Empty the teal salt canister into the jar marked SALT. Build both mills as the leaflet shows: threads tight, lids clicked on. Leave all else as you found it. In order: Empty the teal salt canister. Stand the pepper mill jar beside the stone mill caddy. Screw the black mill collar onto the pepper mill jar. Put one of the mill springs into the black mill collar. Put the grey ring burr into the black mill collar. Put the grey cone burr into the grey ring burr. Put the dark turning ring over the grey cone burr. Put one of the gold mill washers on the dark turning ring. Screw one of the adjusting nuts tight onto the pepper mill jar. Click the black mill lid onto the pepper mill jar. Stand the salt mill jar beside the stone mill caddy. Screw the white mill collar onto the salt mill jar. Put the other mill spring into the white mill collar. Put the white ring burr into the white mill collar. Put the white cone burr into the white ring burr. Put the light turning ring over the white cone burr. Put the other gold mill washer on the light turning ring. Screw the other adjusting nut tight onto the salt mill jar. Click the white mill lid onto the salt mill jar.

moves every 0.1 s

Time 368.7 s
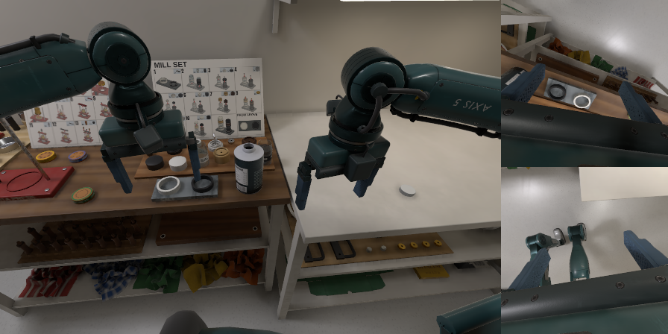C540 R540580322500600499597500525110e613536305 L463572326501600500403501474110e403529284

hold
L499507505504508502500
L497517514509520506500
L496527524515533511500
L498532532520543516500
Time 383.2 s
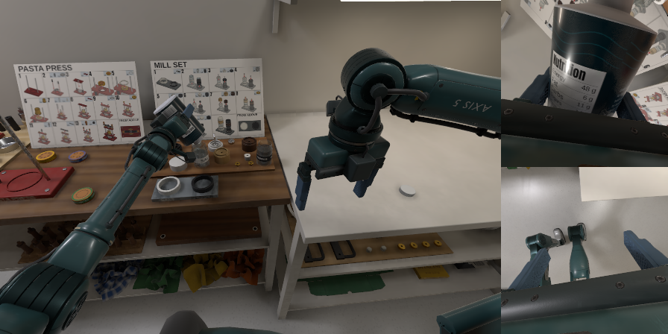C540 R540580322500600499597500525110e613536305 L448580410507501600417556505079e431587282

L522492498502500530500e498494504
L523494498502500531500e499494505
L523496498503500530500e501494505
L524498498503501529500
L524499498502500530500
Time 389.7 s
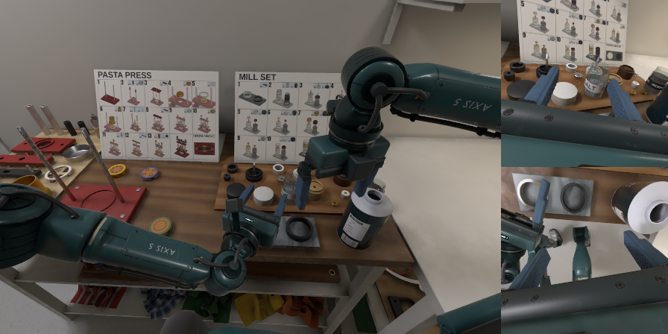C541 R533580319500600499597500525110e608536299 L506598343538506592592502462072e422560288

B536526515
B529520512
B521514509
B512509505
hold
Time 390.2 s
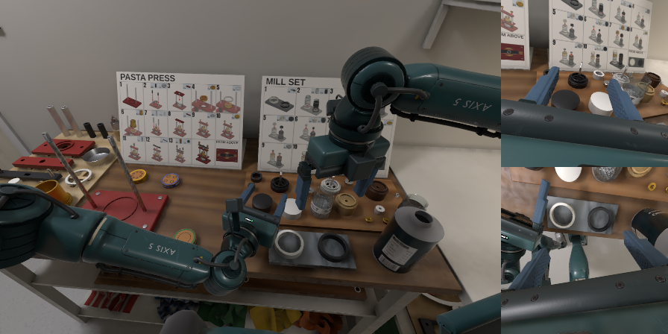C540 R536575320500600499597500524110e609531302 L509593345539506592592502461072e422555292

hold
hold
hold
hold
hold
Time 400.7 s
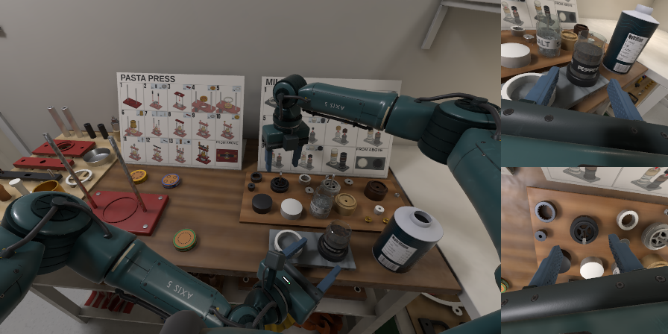C540 R524603371501600500597499525069e580543321 L538609312574517565566500425072e434563293

R500520498 L520500517
R500528499 L525499521
R500531500 L525499521e515510498
R500527500 L519500516e510511497
R500521500 L511500510
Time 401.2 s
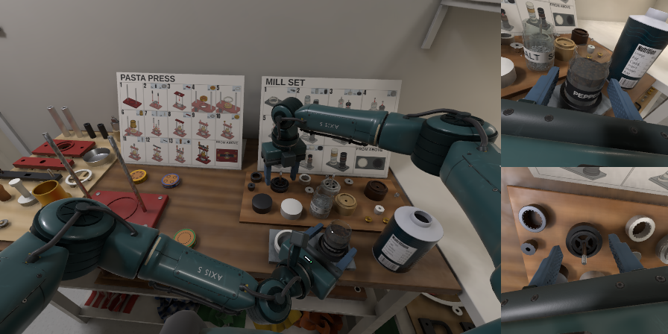C540 R524617371501600499597499525069e579549321 L549609322574517565566500425072e441565292

R500514500 L505499504
R500509500
hold
hold
R500500500500500500460 L500500500500500500460
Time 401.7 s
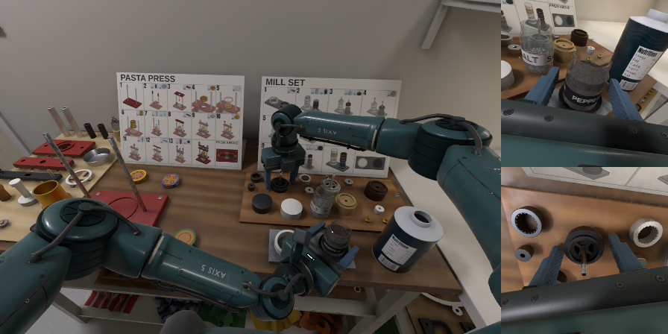C540 R524620371501600499597499525069e578551321 L550609322574517565566500425072e443566293

R500500500500500500460 L500500500500500500460
R500500500500500500460 L500500500500500500460
R499500500500500500460 L500500500500500500460
R500500500500500500490 L500500500500500500460
R500500500500500500490 L500500500500500500490
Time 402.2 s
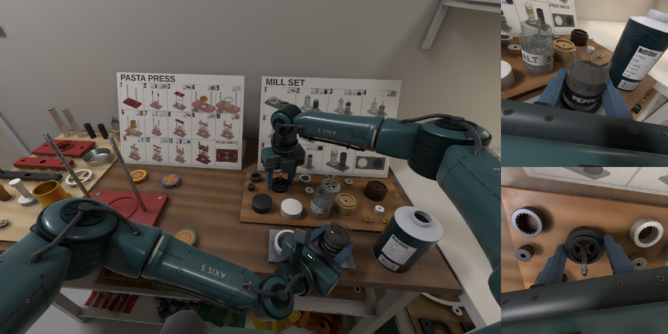C540 R524620371501600499597499525055e578551321 L550609322574517565566500424051e443566293

R500500500500500500490 L500500500500500500490
L500500500500500500490
hold
hold
hold
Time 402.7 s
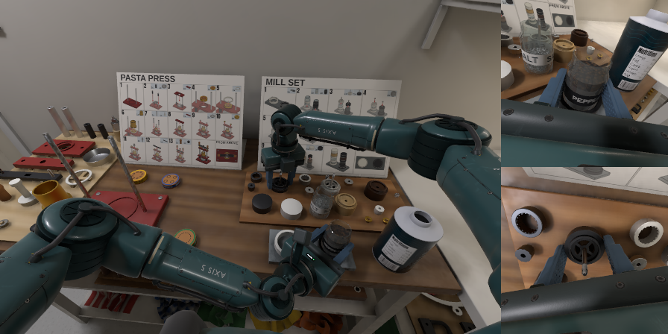C540 R524620371501600500597499525055e578551321 L550609322574517565566500425051e443566293

hold
R501487499
R502474496500499500500
R507463486500496500500
R512461474500492500500
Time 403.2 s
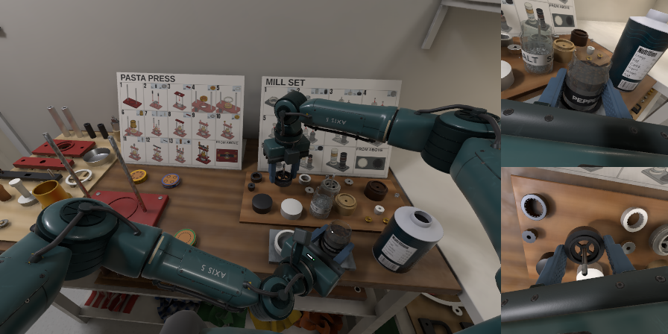C540 R526609367501600500596499528055e582547320 L550609322574517565566500424051e443566292

R518464463500489500500
R521470456499487500500
R523476452499486500500
R524479450499485500500
R525482449499484500500
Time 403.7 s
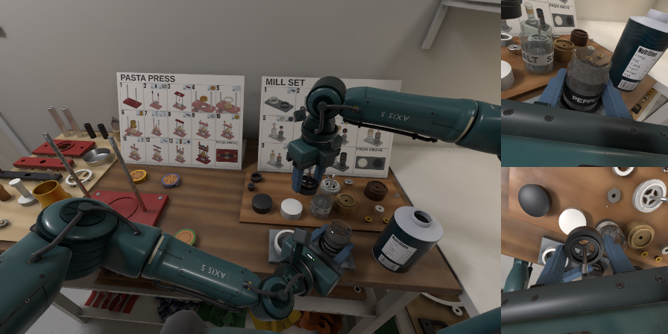C540 R537595344500600500586499551055e601541310 L550609322574517565566500424051e443566293

R525485448499484500500
R524488449499485500500e530493469
R522492452499486499500
R517498462499489499500
R512502474499492500500
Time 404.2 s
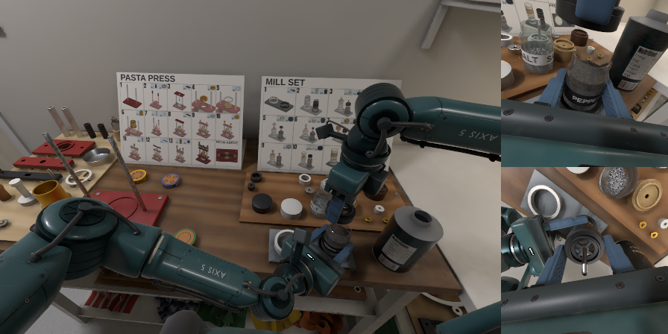C540 R547590322501600500573499568055e616539295 L550609322574517565566500425051e442565293

R506503487
R502502495499498500500
hold
R500500500
R500501500
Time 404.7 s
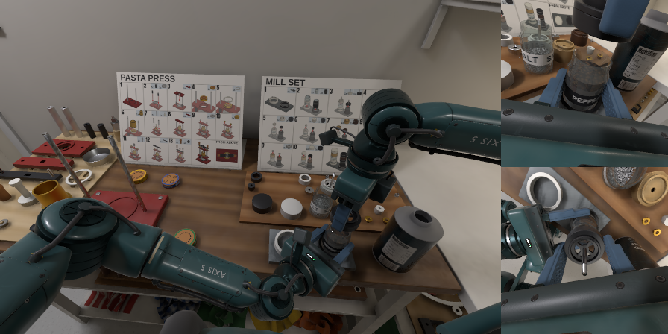C540 R548591319501600499570500571055e618539292 L550609322574517565566500424051e443565293

R500508501
R501515500
R501517500
R500515500
R499511500
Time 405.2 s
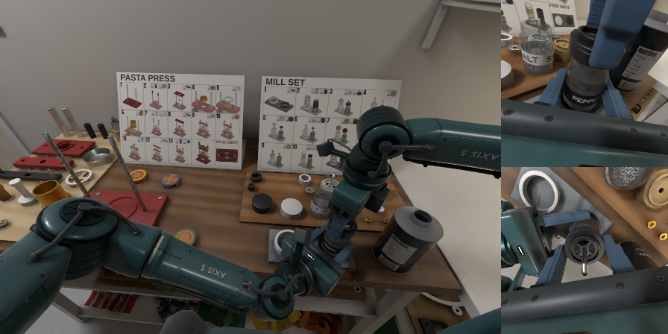C540 R548598319501600499570500571055e618541292 L550609322574517565566500425051e442565293

R500507500
R500503500
R500501500
hold
hold
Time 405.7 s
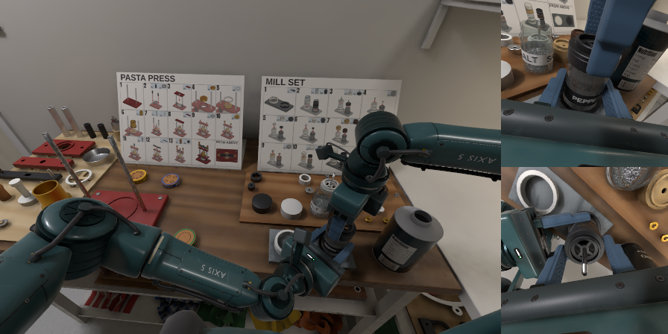C540 R548599319501600499570500571055e618541292 L550609322574517564566500424051e443565293

R500501500500524500500
R500501500500548500500
R500502500500559500500
R500502500500560500500e501498500
R500502500500560500500
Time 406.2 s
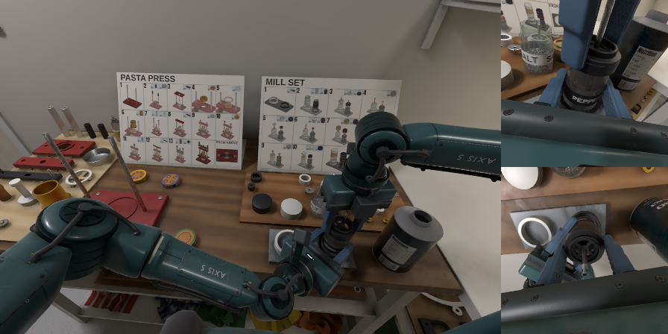C540 R548599319501600499600499493055e618542292 L550609322575517564565500424051e442566293

R500502500500560500500
R500502500500560500500
R500502500500560500500
R500502500500560500500
R500502500500560500500e499498501
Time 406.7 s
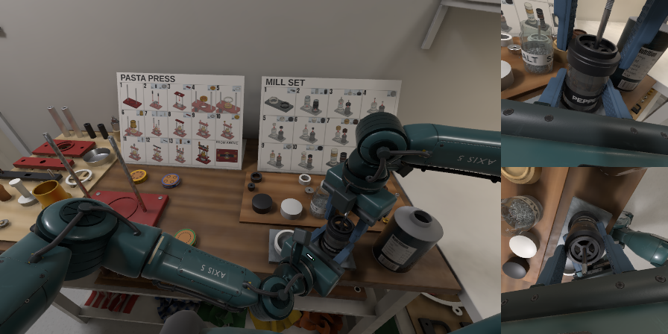C540 R548600319500600499542499409055e619542292 L550609322575517564565500424051e442566293

R500502500500560499500
R500502500500560499500
R500502500500560500500
R500502500500560500500
R500502500500560500500
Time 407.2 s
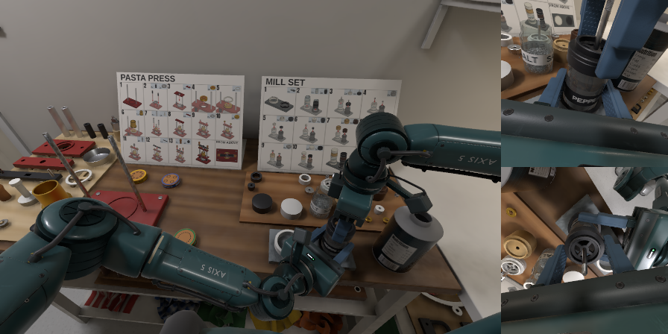C540 R548600319500600499440499420055e619542292 L550609322575517564565500424051e442565293

R499502501500560499500
R500502501500560499500e499499502
R500502501500559500500
R500502500500560500500
R500502500500560499500
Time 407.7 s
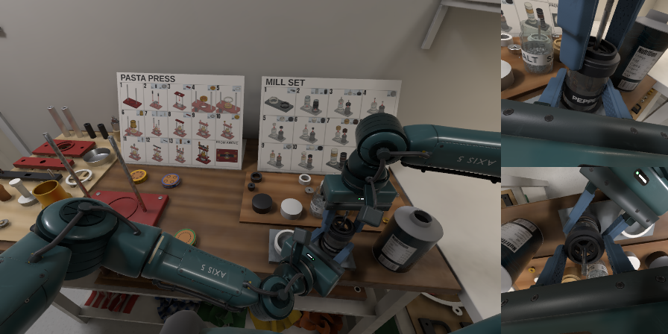C540 R548600319500600499401500514055e619542292 L550609322574517564565500424051e442565293

R500502500500560499500
R500502500500560500500e499498501
R500502500500560500500
R500502501500560500500
R500502501500560499500
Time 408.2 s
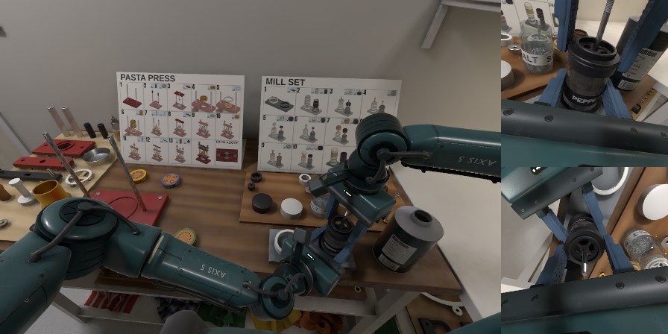C540 R548600319500600500465500594055e619542292 L550609322574517564565500424051e442565293

R500502500500556500500
R500502500500536500500
hold
hold
hold
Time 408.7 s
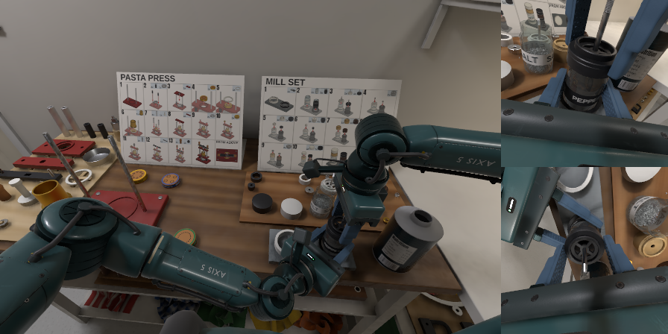C540 R548600319500600500507500600055e618543292 L550609322575517564565500424051e442565293

R500501500500500500510
R500501500500500500507
hold
hold
R500500500500487500500
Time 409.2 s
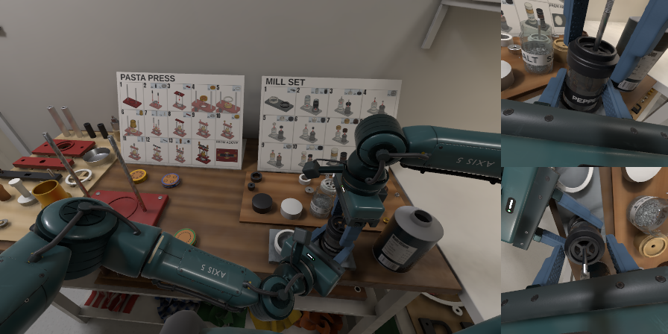C540 R548600318500600500507500600062e618543292 L550609322574517565566500424051e442565293

R500500500500465500500
R500500500500448500500e499496501
R500500500499442500500
R500500501500442500500
R500500500500442500500
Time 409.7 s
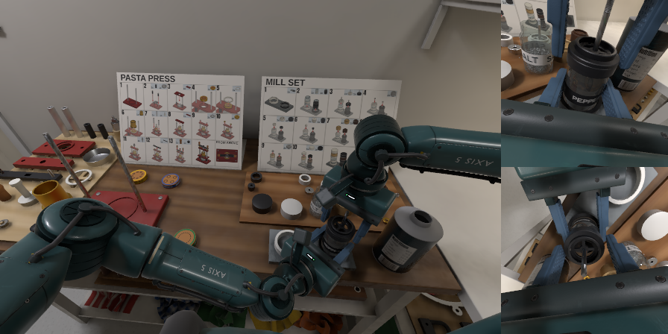C540 R548601319501600499423501564062e618542292 L550609322574517565566500425051e443566293

R500499500500441500500
R500500500500441500500
R500500500500441500500
R500500500500441500500e501497500
R500500500500441500500
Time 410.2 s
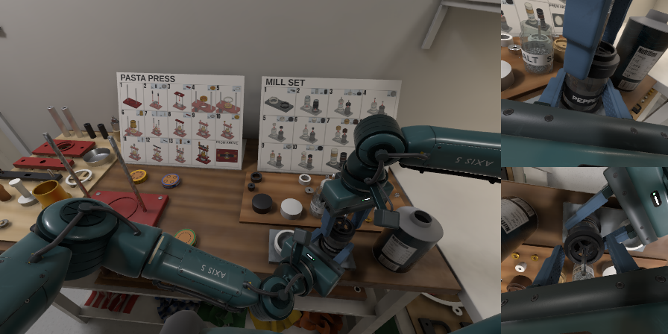C540 R548600319501600500407501464062e618542292 L550609322574517565566500425051e443566293

R500500500500442500500
R500500500500442500500
R500499500499441500500
R500499500499441500500
R500500500500441500500e501497500
